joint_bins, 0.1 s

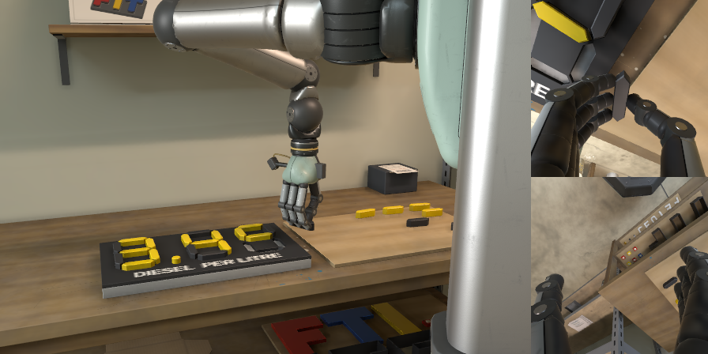R joints 129 36 -112 131 -71 25 93, 397 -144 277, 0 0 -100, 0 100 0, 126, tips 0 -75 145, 23 74 147, 0 74 147, -23 74 147. L joints 106 74 -126 124 -70 -8 -69, 379 379 76, 0 0 -100, 90 -44 0, 12, tips 0 16 144, 23 -13 147, 0 -14 146, -23 -14 146. Torso joints 778. Base. Camera -683 144 425, 93 28 -23, 29 -96 -1

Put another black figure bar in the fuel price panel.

128 128 128 128 128 128 128 255 128 128 128 128 128 128 128 128 128 128 128 128 130 143 128 131 123 125 102 0 128 128 128 128 128 128 128 128 128 128 128 128 128 128 128 128
